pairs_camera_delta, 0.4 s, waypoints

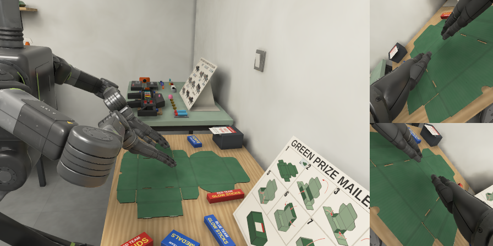R -139 171 925, -4 94 34, 88 -13 45, 29, tips 56 104 75, 26 143 97, 4 153 102, -17 145 98, -40 123 85. L -177 110 1085, -4 94 35, -100 -5 2, 30, tips 56 -104 75, 27 -144 96, 4 -154 102, -18 -145 97, -40 -121 87. Base. Camera 1325, 4 -94 -35

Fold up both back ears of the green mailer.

R: position x=+1 y=+4 z=-9 rotation rx=+0.6 ry=+0.0 rz=+0.1 grip=-1 thumb thumb_x=+1 thumb_y=+0 thumb_z=+0 index index_x=+0 index_y=+1 index_z=-1 middle middle_x=+0 middle_y=+0 middle_z=+0 ring ring_x=+0 ring_y=+0 ring_z=+0 little little_x=+0 little_y=+0 little_z=+0 | L: position x=+1 y=+2 z=-9 rotation rx=+0.5 ry=+0.0 rz=+0.0 grip=-1 thumb thumb_x=+0 thumb_y=+0 thumb_z=+0 index index_x=+1 index_y=+0 index_z=+0 middle middle_x=+0 middle_y=+1 middle_z=+0 ring ring_x=+0 ring_y=+0 ring_z=+0 little little_x=+0 little_y=-1 little_z=-2 | base forward=+0 left=-3 turn_left=+0.1
